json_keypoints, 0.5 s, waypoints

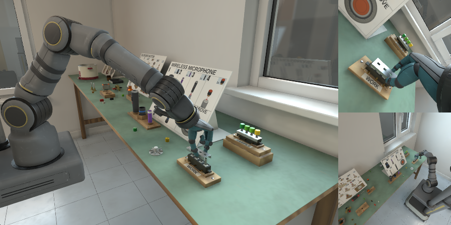R 461 -334 73, 2 -7 -100, 100 -4 2, 11, tips 12 21 104, 13 52 106, 6 38 53. Base. Camera 100 -743 379, 50 80 -33, 85 -53 -1
{"arm": {"points": [458.9, -326.0, 192.6, 445.6, -333.7, 72.6, 476.8, -335.0, 73.3], "thumb": [12.3, 20.8, 104.5], "index": [12.8, 51.8, 105.6], "middle": [5.6, 37.5, 52.8]}, "base": [0.0, 0.0, 0.000]}

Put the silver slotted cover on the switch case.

{"arm": {"points": [462.2, -330.6, 190.0, 455.2, -333.8, 69.8, 475.2, -334.4, 70.3], "thumb": [13.5, 37.8, 99.9], "index": [15.6, 36.5, 100.5], "middle": [5.6, 37.5, 52.7]}, "base": [-0.1, 0.2, 0.000]}
